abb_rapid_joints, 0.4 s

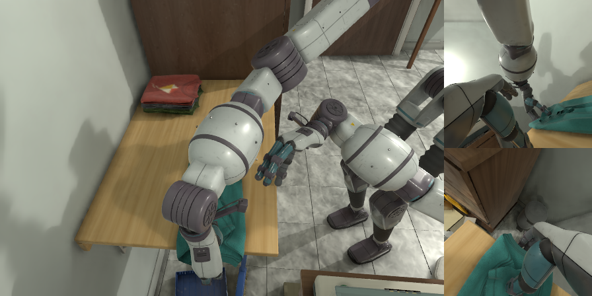R joints 89 -8 -69 41 55 -84 -24, 788 164 773, -20 -54 -82, 29 77 -57, 75, tips 21 7 154, 30 103 155, 6 102 155. L joints 35 22 -56 122 -69 -94 73, 596 89 881, 68 40 -61, -53 -31 -79, 114, tips 22 10 153, 30 -125 155, 6 -126 154. Torso joints 464. Base. Camera 827 501 1491, -17 -67 -72, -94 32 -7
T_ROB_R: MoveAbsJ [88.9,-8.5,-68.7,41.1,55.4,-83.8,-23.8], vmax, fine, tool0;
T_ROB_R: g_MoveTo 74.8;
T_ROB_R: Set_thumb [21.2,7.0,153.5];
T_ROB_R: Set_index [29.5,102.7,155.0];
T_ROB_R: Set_middle [5.8,101.7,154.6];
T_ROB_L: MoveAbsJ [35.3,21.9,-56.2,121.5,-68.6,-93.9,72.6], vmax, fine, tool0;
T_ROB_L: g_MoveTo 114.5;
T_ROB_L: Set_thumb [21.8,9.7,153.1];
T_ROB_L: Set_index [30.3,-124.9,154.9];
T_ROB_L: Set_middle [5.7,-125.6,154.4];
Set_torso [463.7];
Set_base [0.0,0.0,0.0];

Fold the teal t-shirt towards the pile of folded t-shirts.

T_ROB_R: MoveAbsJ [88.9,-8.6,-68.7,40.7,55.4,-83.7,-23.9], vmax, fine, tool0;
T_ROB_R: g_MoveTo 59.5;
T_ROB_R: Set_thumb [21.2,10.6,153.5];
T_ROB_R: Set_index [29.5,102.0,154.8];
T_ROB_R: Set_middle [5.9,102.2,154.4];
T_ROB_L: MoveAbsJ [35.3,21.9,-56.1,121.5,-68.5,-93.9,72.6], vmax, fine, tool0;
T_ROB_L: g_MoveTo 114.6;
T_ROB_L: Set_thumb [21.7,9.8,153.4];
T_ROB_L: Set_middle [5.7,-125.7,154.4];
Set_base [0.1,-0.2,0.0];
